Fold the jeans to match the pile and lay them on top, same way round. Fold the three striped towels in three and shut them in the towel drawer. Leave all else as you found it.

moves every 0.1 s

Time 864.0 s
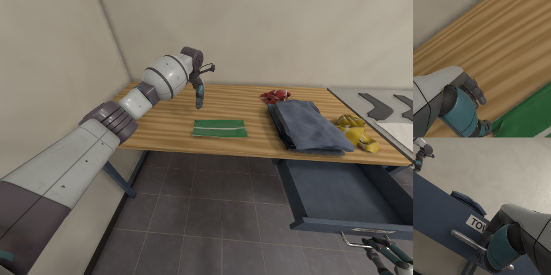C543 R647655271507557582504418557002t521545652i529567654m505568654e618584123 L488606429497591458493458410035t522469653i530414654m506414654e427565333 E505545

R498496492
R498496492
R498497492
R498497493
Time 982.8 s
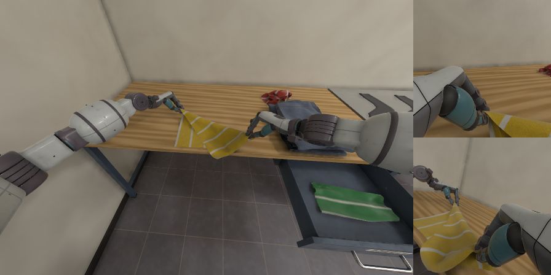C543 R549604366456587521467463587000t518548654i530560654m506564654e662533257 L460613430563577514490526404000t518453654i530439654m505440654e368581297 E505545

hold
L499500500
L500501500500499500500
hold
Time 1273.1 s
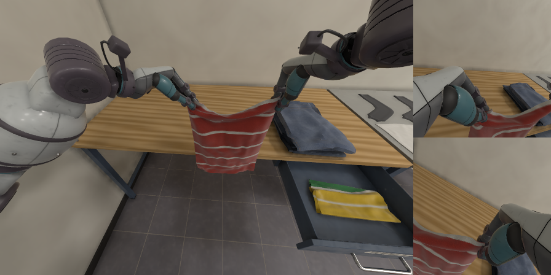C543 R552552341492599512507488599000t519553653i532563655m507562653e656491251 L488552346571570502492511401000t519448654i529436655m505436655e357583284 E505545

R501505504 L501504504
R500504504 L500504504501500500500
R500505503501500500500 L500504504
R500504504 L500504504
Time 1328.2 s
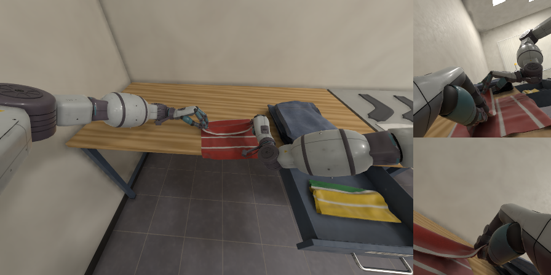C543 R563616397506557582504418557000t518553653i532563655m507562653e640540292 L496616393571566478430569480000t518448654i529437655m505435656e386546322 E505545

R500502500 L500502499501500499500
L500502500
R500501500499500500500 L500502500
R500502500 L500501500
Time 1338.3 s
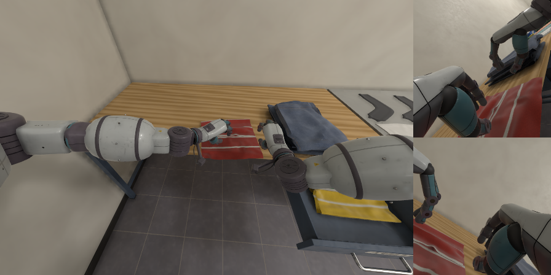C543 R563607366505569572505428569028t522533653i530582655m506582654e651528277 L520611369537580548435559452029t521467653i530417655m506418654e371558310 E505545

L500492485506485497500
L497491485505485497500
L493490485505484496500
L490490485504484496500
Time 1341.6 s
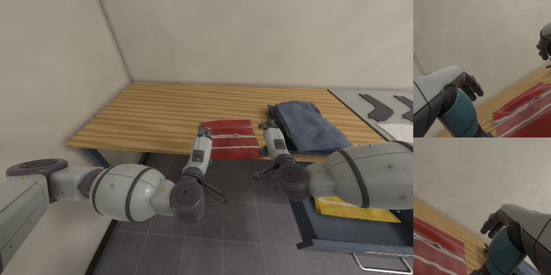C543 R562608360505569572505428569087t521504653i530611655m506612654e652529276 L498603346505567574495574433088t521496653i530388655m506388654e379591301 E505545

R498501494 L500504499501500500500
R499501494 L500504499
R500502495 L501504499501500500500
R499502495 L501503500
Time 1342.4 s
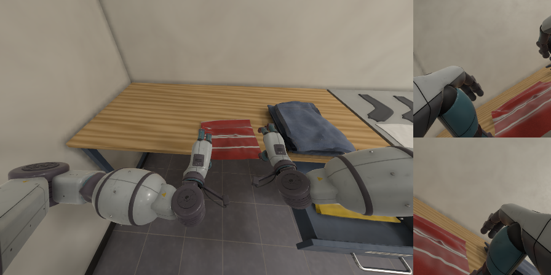C543 R561609356505569572505428569088t521504653i530612655m506612654e652530276 L499607345505565575495576435088t521496653i530388655m506388654e379594299 E505545

R500502496 L501504499501500500500
R500502496499501500500 L500504499
R499502496 L500504499501500500500e500500501
R499502497 L500504500
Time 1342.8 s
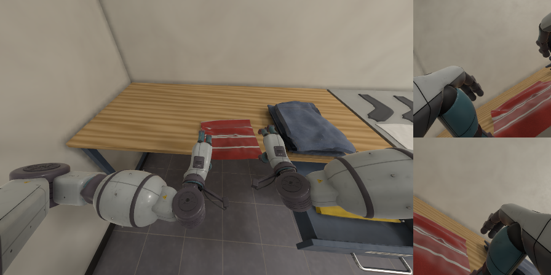C543 R561610354506570571506428570088t521504653i530612655m506612654e652531276 L499608345505564576495576436088t521497653i530388655m506388654e379594299 E505545

R499503497 L501504500501500499500
R499503497 L501504500
R499503497 L500504499501500500500
R499502497 L500503500
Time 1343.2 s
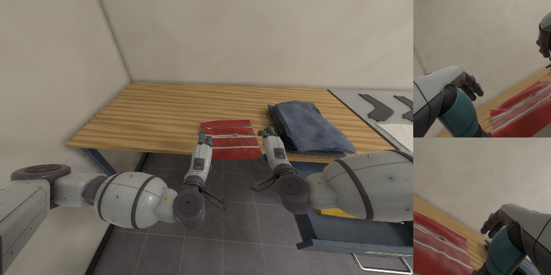C543 R560611353506570571506428570088t521504653i530612655m506612654e651532277 L499610345506563577495577437088t521497653i530388655m506388654e379595298 E505545

R500502498 L500504500501500500500
R500502498 L500504500501500500500
R500502499 L500504500501500500500
R499502499 L500504500
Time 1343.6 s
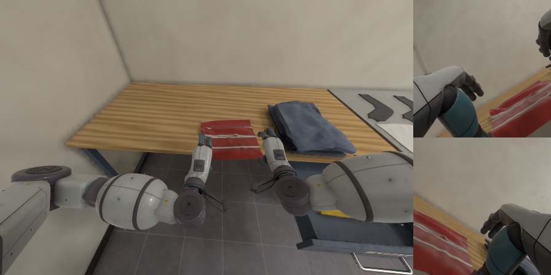C543 R560612352506570571506428570088t521504653i530612655m506612654e651532277 L499611345506562578495578438088t521497653i530388655m506388654e379596298 E505545

R500502499 L500504499501500500500
R500503499 L500504499
R500503500 L501504500501500500500
R499503500 L501504501
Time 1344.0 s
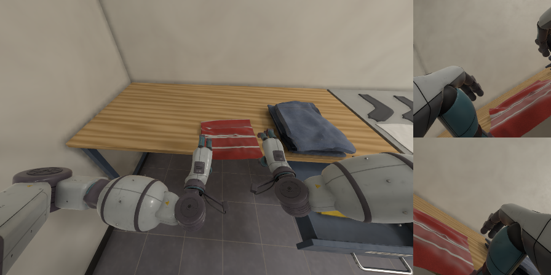C543 R560613352506570571506428570088t521504653i530612655m506612654e651533277 L499613345506561579495579439088t521497653i530388655m506388654e379597297 E505545

R499503500 L500504500501500500500
R500503500 L500504500e500500501
R500503500501500500500 L500504500501500500500e501499501
R500503500
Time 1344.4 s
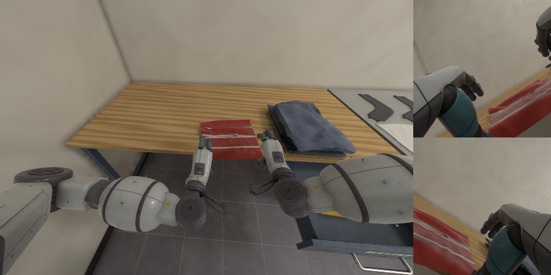C543 R560614352506569572506428569088t521504653i530612655m506612654e651534278 L499615345506560580495580440088t521497653i530388655m506388654e380597297 E505545

hold
hold
hold
R500501500 L500502500
R500503500 L500503500501500500500
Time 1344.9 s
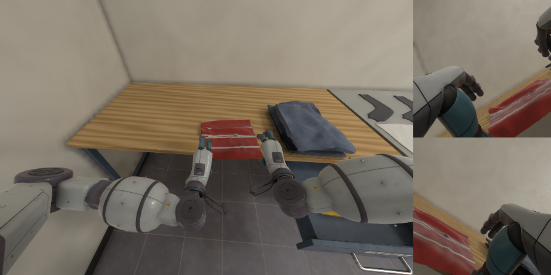C543 R560615352506569572506428569088t521504653i530612655m506612654e650535278 L499615345506560580495580440088t521497653i530388655m506388654e380597297 E505545

R500505500 L500504500
R500505500 L500504500501500500500
R500505500e496498506 L500504501501500499500
R500505500e492495510 L500504501501500499500
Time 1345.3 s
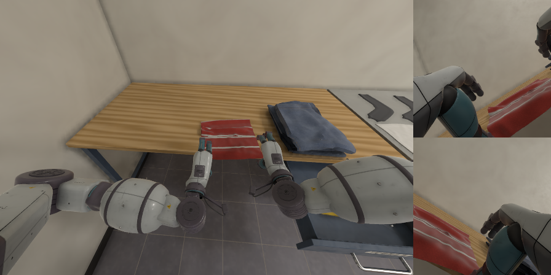C543 R560617352506569572506428569088t521504653i530612655m506612654e649535279 L499616345506559581496581441088t521497653i530388655m506388654e380598296 E505545

R499505501e492494511 L500504501501500500500
R500505501e493495509 L501504500501500500500
R500505500 L501504500501500500500
R500505500 L500503500501500500500
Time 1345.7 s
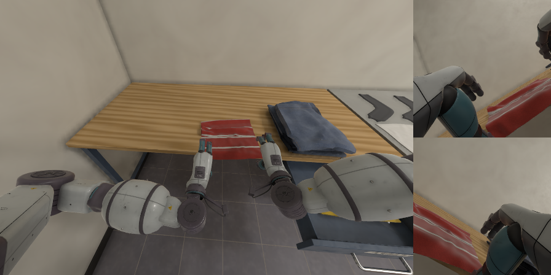C543 R560619352505569572506428569088t521504653i530612655m506612654e647533283 L500618345506558581496582442088t521497653i530388655m506388654e380599296 E505545

R500506500 L500504500501500500500
R500505500 L500504500501500500500
R500505500 L500505500501500500500
R500506500 L500505501501500500500
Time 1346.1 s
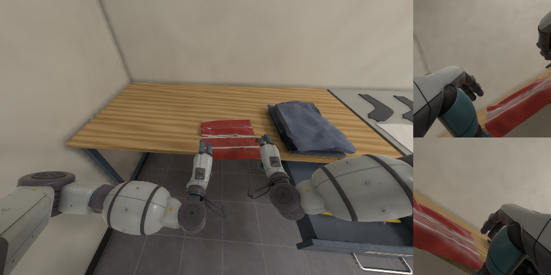C543 R560621352506569572506428569088t521504653i530612655m506612654e646535284 L499620345506556582496583444088t521497653i530388655m506388654e380600295 E505545

R500506501 L500504501501500500500
R500505501501500500500 L500504500501500500500
R500505500 L500504500501500500500
R499505500 L501504500501500500500e501500502
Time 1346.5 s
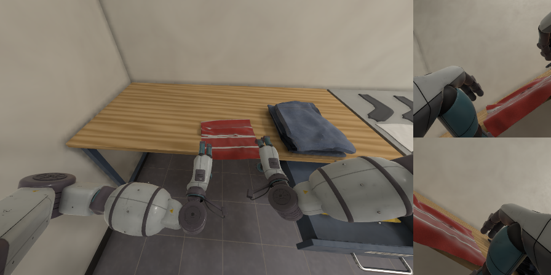C543 R560624352506569573506427568088t521504653i530612655m506612654e646537285 L500622345506555583496583445088t521497653i530388655m506388654e380601294 E505545

R499505500 L501504501501500500500
R500505501 L500504501501500500500
R500505501 L500505501501500500500
R500505500 L500504500
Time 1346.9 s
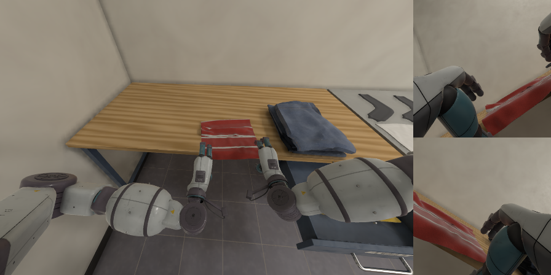C543 R560626352506568573506427568088t521504653i530612655m506612654e645538285 L500623346506554584496584446088t521497653i530388655m506388654e381601295 E505545

R500504500 L500504500501500500500
R500504500 L500504501
R500504501 L500505501502500500500
R500504501 L500505501
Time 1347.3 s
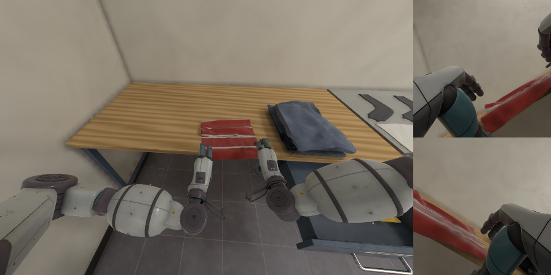C543 R559627352506568573506427568088t521504653i530612655m506612654e644539286 L500625346506553585496585447088t521497653i530388655m506388654e381602294 E505545

R500504502501500499500 L500505501501500499500
R500504502 L501504501501500499500
R500504502 L500504501501500500500
R500503502 L500505501501500500500
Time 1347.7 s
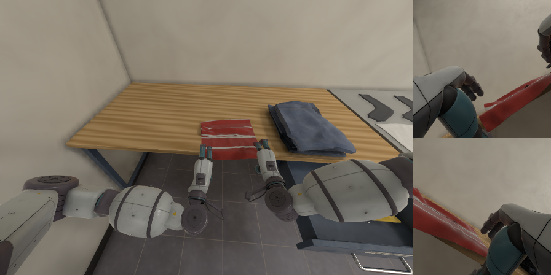C543 R560629353506568573505426568088t521504653i530612655m506612654e644540287 L500627346506551586496586449088t521497653i530388655m506388654e382603294 E505545

R500503502 L500505502502500500500e502500502
R500504502e497499504 L501505502
R500504502 L501504502501500500500
R500503503501500500500 L500505502501500500500
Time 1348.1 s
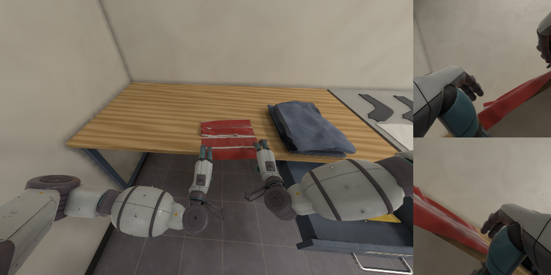C543 R560631354506568573505426568088t521504653i530612655m506612654e642541288 L500629347506549587496587451088t521497653i530388655m506388654e382603294 E505545

R500504503 L500505501
R500503503 L500504501501500500500
R500502502 L501503501
R500501502 L500503502501500500500
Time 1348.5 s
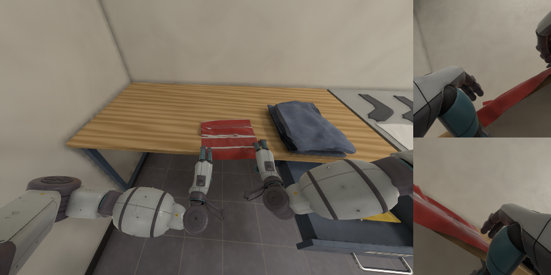C543 R560632355506567574505426567088t521504653i530612655m506612654e642542289 L500630348506548588496588452088t521497653i530388655m506388654e383604294 E505545

R500501501
hold
hold
hold
R500501500
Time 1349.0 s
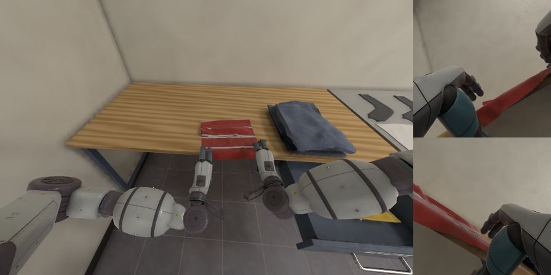C543 R560632356506567574505426567088t521504653i530612655m506612654e642542289 L500631348506547588496588453088t521497653i530388655m506388654e383604294 E505545

R499502501
R498504502
R497504502
R497505501
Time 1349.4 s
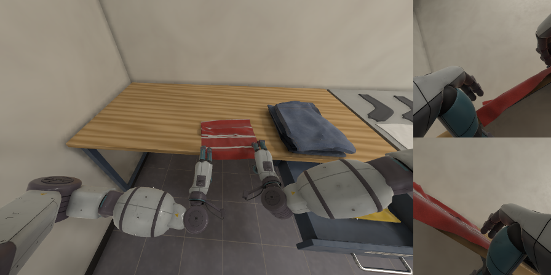C543 R559634356506567574505426567088t521504653i530612655m506612654e641543290 L500631348506547588496588453088t521497653i530388655m506388654e383604293 E505545

R498504501
R499504501
R499502500
R499502500
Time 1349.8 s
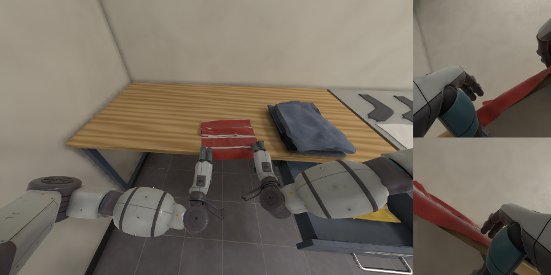C543 R558635357506567574505426567088t521504653i530612655m506612654e640544291 L500631348506547588496588453088t521497653i530388655m506388654e383604294 E505545

R500502500
hold
R500502500
R500502500
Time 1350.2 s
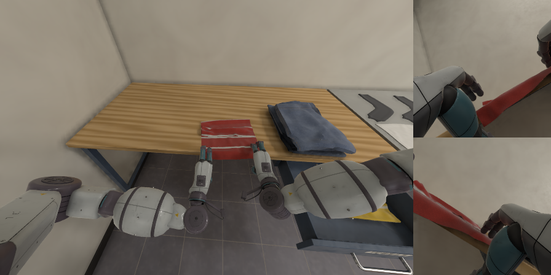C543 R558636357506567574505426567088t521504653i530612655m506612654e640545291 L500631348506547588496588453088t521497653i530388655m506388654e383604294 E505545

R500502499
R500502498
R500502497
R501502497i500499500
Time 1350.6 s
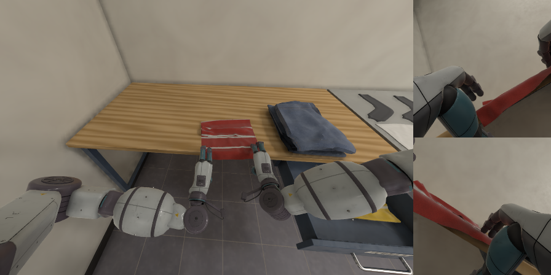C543 R558636356506567574505426567089t521504653i530614655m506614654e640545291 L500631348506547588496588453088t521497653i530388655m506388654e383604294 E505545

R501502496i500498500
R500502496m501498501
R500502495
R500502495i500497500
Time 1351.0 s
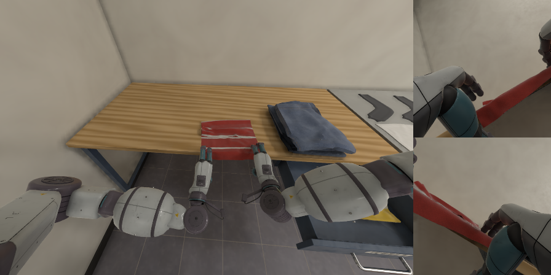C543 R558636354506567574505426567090t521504653i530614655m506614655e640546291 L500631348506547588496588453088t521497653i530388655m506388654e383604294 E505545

R500502495m500496500
R500502495
R500502495i500496500
R500502496m499496500
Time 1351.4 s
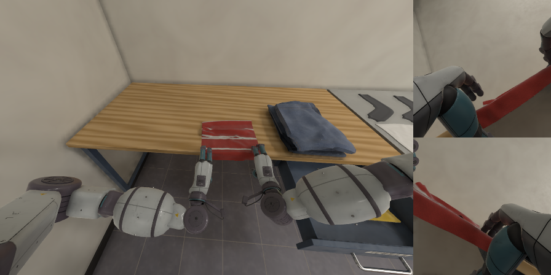C543 R558636352506567574505425566090t521504653i530613654m506614655e641546290 L500631348506547588496588453088t521497653i530388655m506388654e383604294 E505545

R500502497m499495500
R500502497
R500502497
hold
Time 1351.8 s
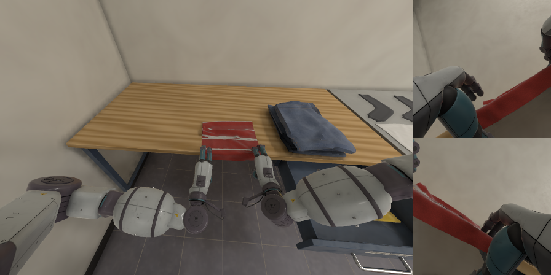C543 R558636351506567574505425566089t521504653i530613654m505613655e641546290 L500631348506547588496588453088t521497653i530388655m506388654e383604294 E505545

Rm500495499
Ri499496501
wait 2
Rm501496500
hold
R500502500i500496500 L501501502
R500500500500500501500 L501501504501500500500
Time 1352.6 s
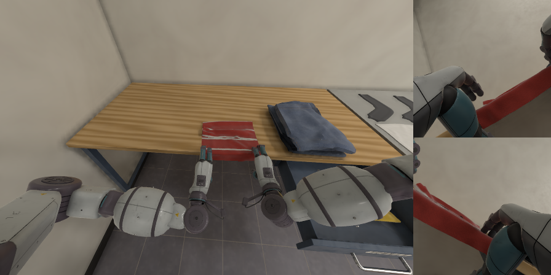C543 R558636351506566575505425566088t521504653i529612655m506611654e641546290 L500631349506547588496588453088t521497653i530388655m506388654e383604294 E505545

R500498500501500501500 L501501506
R500496501502500500500 L501501507502500499500
R500494502502500500500i501499500m500499501 L501502508
R500494502502500500500i501503500m500502501 L501502508501501500500
